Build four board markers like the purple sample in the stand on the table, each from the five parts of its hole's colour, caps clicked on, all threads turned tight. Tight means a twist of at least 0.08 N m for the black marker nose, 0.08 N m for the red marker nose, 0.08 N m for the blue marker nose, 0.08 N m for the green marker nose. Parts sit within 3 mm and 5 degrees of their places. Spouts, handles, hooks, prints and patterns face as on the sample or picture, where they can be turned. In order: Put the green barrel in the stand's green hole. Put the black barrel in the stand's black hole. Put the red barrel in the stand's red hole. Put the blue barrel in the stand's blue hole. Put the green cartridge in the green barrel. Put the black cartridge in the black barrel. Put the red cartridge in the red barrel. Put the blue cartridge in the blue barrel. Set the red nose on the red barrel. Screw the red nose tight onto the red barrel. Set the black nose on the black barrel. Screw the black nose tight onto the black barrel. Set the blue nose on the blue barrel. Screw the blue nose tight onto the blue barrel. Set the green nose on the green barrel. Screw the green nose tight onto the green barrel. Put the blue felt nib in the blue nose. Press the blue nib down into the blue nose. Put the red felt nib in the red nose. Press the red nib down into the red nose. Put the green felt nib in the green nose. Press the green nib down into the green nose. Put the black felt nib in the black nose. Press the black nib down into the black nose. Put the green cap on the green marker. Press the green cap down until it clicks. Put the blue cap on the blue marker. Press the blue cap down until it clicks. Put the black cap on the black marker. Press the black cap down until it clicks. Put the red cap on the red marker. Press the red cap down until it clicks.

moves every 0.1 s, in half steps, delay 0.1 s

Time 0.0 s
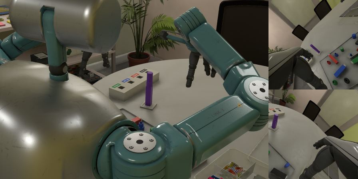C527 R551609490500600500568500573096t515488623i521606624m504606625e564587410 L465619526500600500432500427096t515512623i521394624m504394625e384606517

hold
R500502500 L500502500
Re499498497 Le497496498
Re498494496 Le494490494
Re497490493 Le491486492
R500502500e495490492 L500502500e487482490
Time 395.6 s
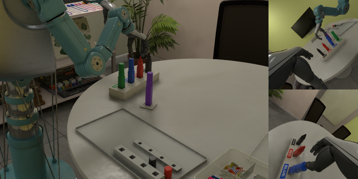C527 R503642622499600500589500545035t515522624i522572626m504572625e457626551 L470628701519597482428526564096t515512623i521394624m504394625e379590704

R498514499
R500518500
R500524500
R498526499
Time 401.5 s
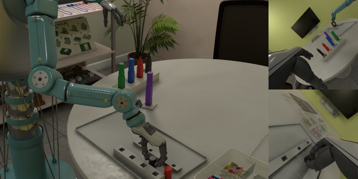C527 R517677475500600500584500445024t516527624i522565625m504567625e426623507 L470628701519597482428526564096t515512623i521394624m504394625e379590704

Rt499503500i500496500m500495500
Rt499499500i499500500m500495500
Rt500502500i499499500m500500499
Rt501507498i500497499m500499499
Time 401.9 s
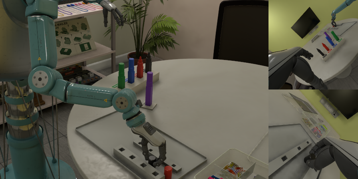C527 R517677475500600500584500445021t515527624i521563625m504562626e426623507 L470628701519597482428526564096t515512623i521394624m504394625e379590704

Rt501509498i500496499
R500498500t501507498
R500482500i500495499m500497499
R500462500
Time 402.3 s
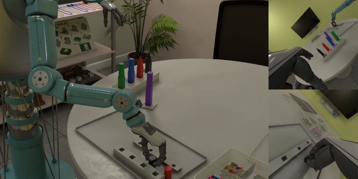C527 R517677475500600500584500445019t515529624i521563625m504563625e426623507 L470628701519597482428526564096t515512623i521394624m504394625e379590704

R500434507500496500500
R501414522500492500500
R500404549500490500500
R500408577500486500500t501508498i499495498
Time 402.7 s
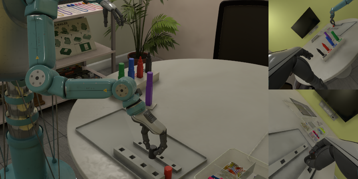C527 R517661478500600500586500449019t516529624i522562625m504563625e424620503 L470628701519597482428526564096t515512623i521394624m504394625e379590704

R501420602500482500500t501510498i499494498m501497499
R502436616500482500500m501496499
R499448624500480500500
R500456627502478501500e526502507
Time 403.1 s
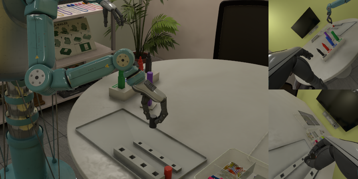C527 R517645500501600499591499459018t516529624i521562625m504563625e426621505 L470628701519597482428526564096t515512623i521394624m504394625e379590704

R501464629502478501500
R501468632502476501500
R501472632502474501500
R501476632500474500500
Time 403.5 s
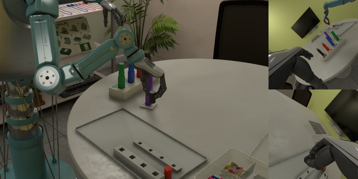C527 R517637528501600500597499476018t516529624i521562625m504563626e435622508 L470628701519597482428526564096t515512623i521394624m504394625e379590704

R501480632500474500500
R501482632503474499500
R501484632503474499500
R500488634502474501500
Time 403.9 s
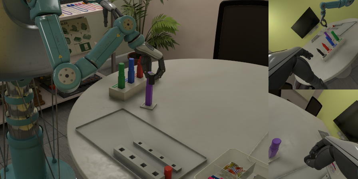C527 R517633560501600500600499497018t516529624i521562625m504563626e448622516 L470628701519597483428526564096t515512623i521394624m504394625e379590704

R500490634502474501500
R500492634503474499500
R500494634501476498500
R499496633501476498500
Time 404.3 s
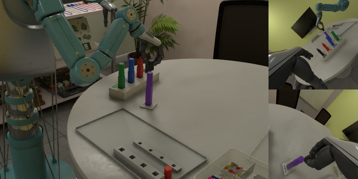C527 R518631585501600500599499513018t516529624i521562625m504563626e460622533 L470628701519597483428526564096t515512623i521394624m504394625e379590704

R501498632503476499500
R501500632502476501500
R500502634500478500500
R499506633501480498500
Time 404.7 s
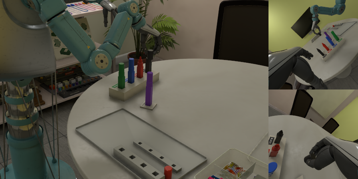C527 R518631613501600500595499530018t516529624i521562625m504563626e466620553 L470628701519597483428526564096t515512623i521394624m504394625e379590704

R499510628503482499500
R501514620503484499500
R500518603503488499500
R499520582503490499500e507478546
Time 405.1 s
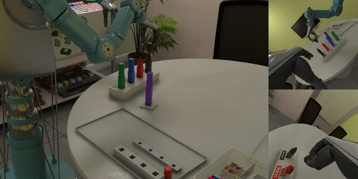C527 R518633640502600500591498542018t516529624i521562625m504563626e467615571 L470628701519597483428526564096t515512623i521394624m504394625e379590704

R501524552e514480520
R502524527502498501500e507490507
R500518512502498501500
hold
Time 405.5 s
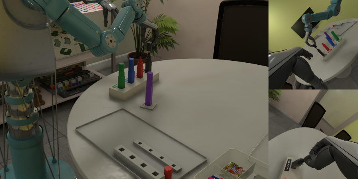C527 R518637650502600501589498545018t516529624i521562625m504563626e469612574 L470628701519597482428526564096t515512623i521394624m504394625e379590704

hold
hold
R501500498
hold
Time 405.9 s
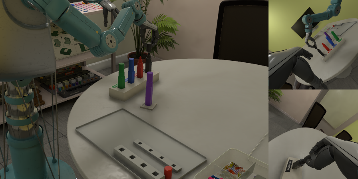C527 R518638650502600501589498546018t516529624i521562625m504563626e469613574 L470628701519597482428526564096t515512623i521394624m504394625e379590704

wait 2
R502502501497500501500
hold
R502504501497500501500
R502506501
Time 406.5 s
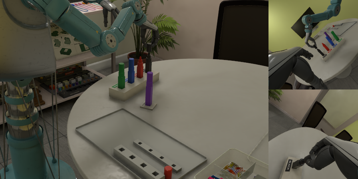C527 R518638650501600500589499546018t516529624i521562625m504563626e469612575 L470628701519597482428526564096t515512623i521394624m504394625e379590704

R502508501
R500510500
R498510499
R500510500
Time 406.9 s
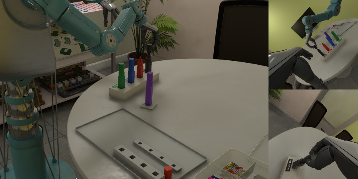C527 R518640650501600499589499546018t516529624i521562625m504563626e468613575 L470628701519597482428526564096t515512623i521394624m504394625e379590704

R500510500
R500510500
R500510500
R500510500
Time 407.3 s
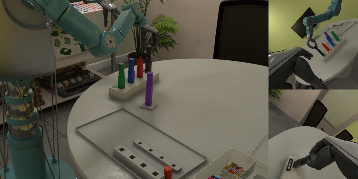C527 R518642650501600499589499546018t516529624i521562625m504563626e468613575 L470628701519597482428526564096t515512623i521394624m504394625e379590704

R500510500
R500510500
R500510500
R500510500e507496493
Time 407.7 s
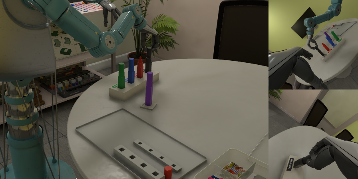C527 R518644650501600499589500546018t516529624i521562625m504563626e467614574 L470628701519597482428526564096t515512623i521394624m504394625e379590704

R500510500
R500510500
R499510502
R500508500e506498494
